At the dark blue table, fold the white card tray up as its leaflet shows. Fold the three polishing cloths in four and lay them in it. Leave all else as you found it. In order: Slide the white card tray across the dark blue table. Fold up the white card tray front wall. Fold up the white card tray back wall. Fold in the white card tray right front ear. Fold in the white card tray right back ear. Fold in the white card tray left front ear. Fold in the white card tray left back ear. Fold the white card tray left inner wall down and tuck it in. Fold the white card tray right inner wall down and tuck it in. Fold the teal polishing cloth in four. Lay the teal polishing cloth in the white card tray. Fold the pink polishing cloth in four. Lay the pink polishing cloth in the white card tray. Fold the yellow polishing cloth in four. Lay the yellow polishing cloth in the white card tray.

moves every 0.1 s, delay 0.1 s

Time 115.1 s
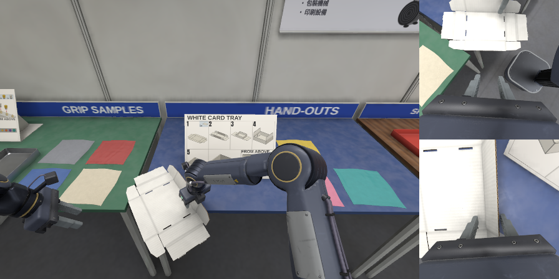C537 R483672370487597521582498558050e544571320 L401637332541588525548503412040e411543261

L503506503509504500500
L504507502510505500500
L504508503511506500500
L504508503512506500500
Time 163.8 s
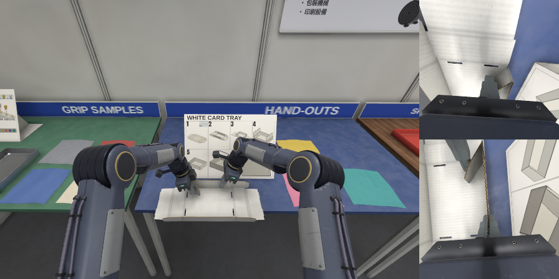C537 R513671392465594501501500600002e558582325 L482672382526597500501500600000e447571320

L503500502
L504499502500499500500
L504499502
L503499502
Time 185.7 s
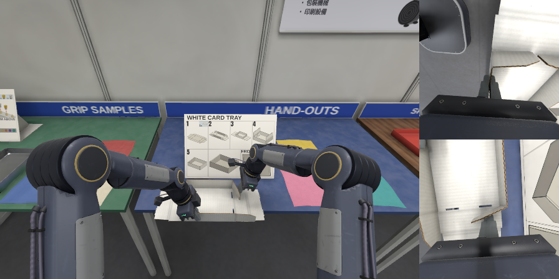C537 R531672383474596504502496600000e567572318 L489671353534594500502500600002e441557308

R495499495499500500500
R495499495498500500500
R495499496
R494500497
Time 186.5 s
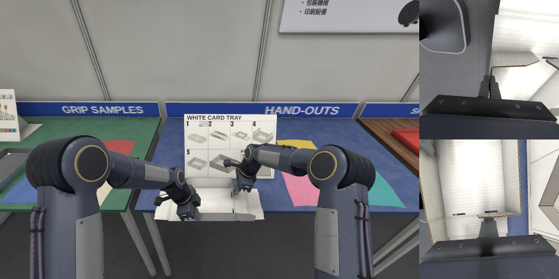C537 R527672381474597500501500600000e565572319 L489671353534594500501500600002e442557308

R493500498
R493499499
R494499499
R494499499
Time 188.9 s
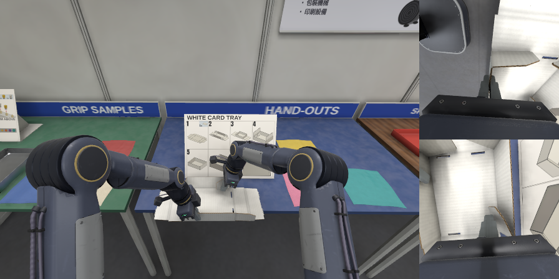C537 R514672386474597500501500600000e556577323 L489671353534594500501500600002e442557308

R499499505
hold
hold
hold
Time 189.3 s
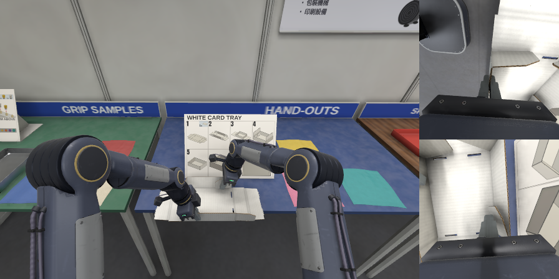C537 R513672388474597500501500600000e555578324 L489671353534594500501500600002e442557308

R504498494
R509497488
R513496485
R514495483e508486491
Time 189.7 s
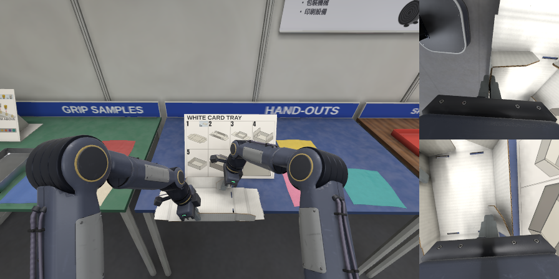C537 R515671386474597501501500600000e557576322 L489671353534594500501500600002e442557308

R517493483499500500500
R520491484
R522489484
R522488481500500501500
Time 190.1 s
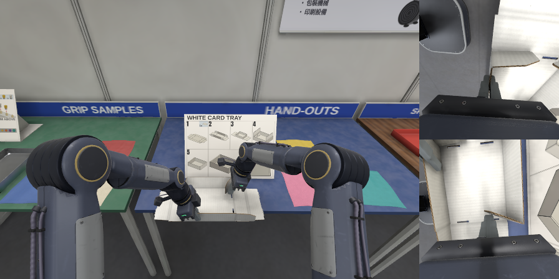C537 R522669379474597500501500600000e562570318 L489671353534594500501500600002e442557308

R519487476500500503500
R515486473500500505500
R513485470500500506500
R511485469500500507500
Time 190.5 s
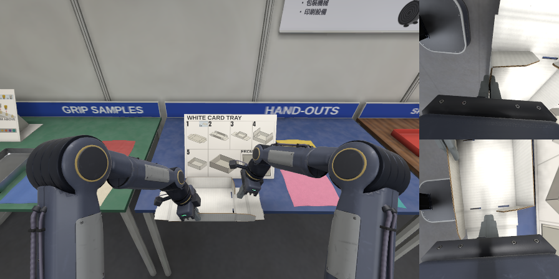C537 R530664370470595500501500600000e571563309 L489671353534594500501500600002e442557308

R509489469500500505500
R508493468499500503500
R506497467
R504500468500500501500
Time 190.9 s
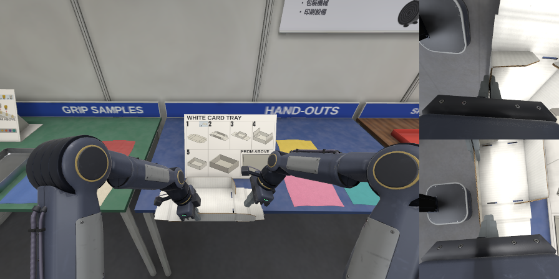C537 R534659357463593500501500600000e579556299 L489671353534594500501500600002e441557309

R503507475
R502513484
R501518492
R500520497
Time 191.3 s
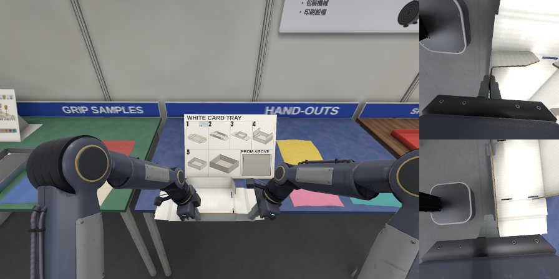C537 R536662347462593501502500600000e581554294 L489671353534594500501500600002e441557309

R500520499
R500516499
R500509499
hold
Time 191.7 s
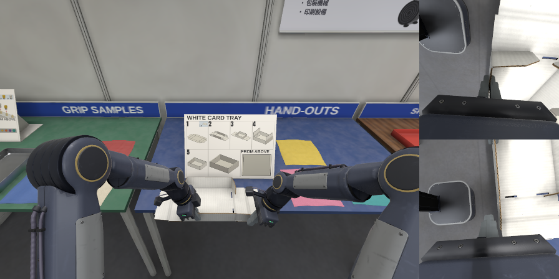C537 R536670346462593500501500600000e582558298 L489671353534594500501500600002e441557309

hold
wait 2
R499499499
R498499499
hold
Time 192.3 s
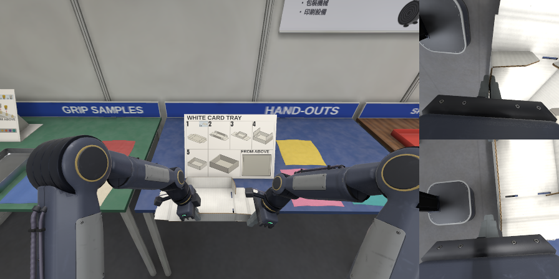C537 R536671346462593500501500600000e582558299 L489671353534594500501500600002e441557309

hold
hold
R500500501
R500500503
R500500504
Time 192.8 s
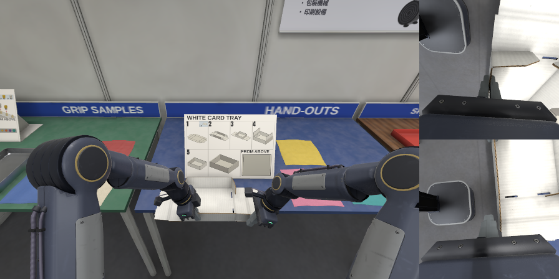C537 R536671346462593500501500600000e582558299 L489671353534594500501500600002e441557309

R500500505
R501500505
R501500505
R500500505
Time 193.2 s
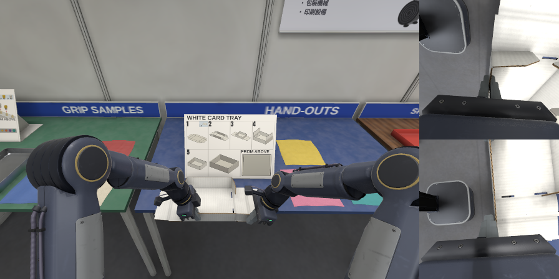C537 R536671349462593500501500600000e582559300 L489671353534594500501500600002e441557309

R500501505
R500501504
R500500505
R500499505
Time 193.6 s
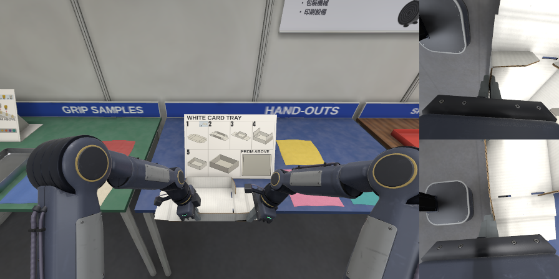C537 R536672351462593500501500600000e581560302 L489671353534594500501500600002e442557309

R500499505
R500499505
R500499506
R499500506
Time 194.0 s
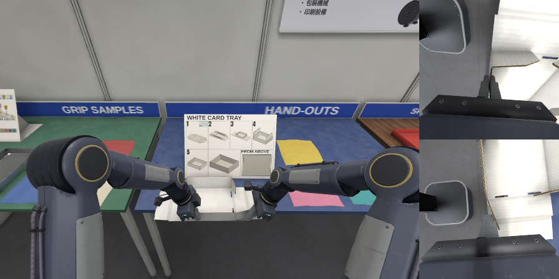C537 R536672353462593500501500600000e581561303 L489671353534594500501499600002e442557308

R499500505
R498499505
R498499505
R498499505
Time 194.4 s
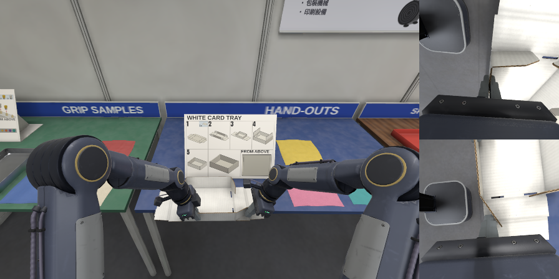C537 R536672356462593500501500600000e581562304 L489671353534594500500500600002e442557308

R498499505
R497499504
R497500504
R497499504
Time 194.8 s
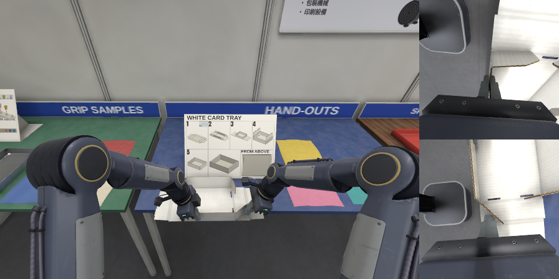C537 R535672358462593500501500600000e580563306 L489671353534594500501500600002e442557308

R496499504
R496499504
R496499504
R496499504
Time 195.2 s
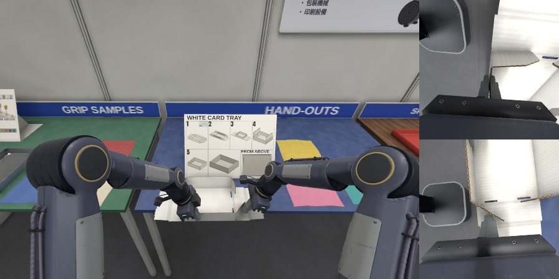C537 R533672360462593500501500600000e579564307 L489671353534594500501500600002e442557308

R495500503
R495500503
R495499503
R495499503
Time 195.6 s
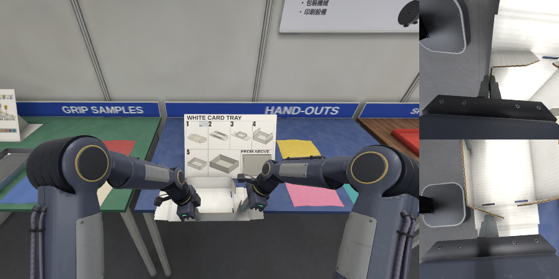C537 R531672362462593500501500600000e578565308 L489671353534594500501500600002e442557308

R495499502
R495499502
R494499501
R494500501
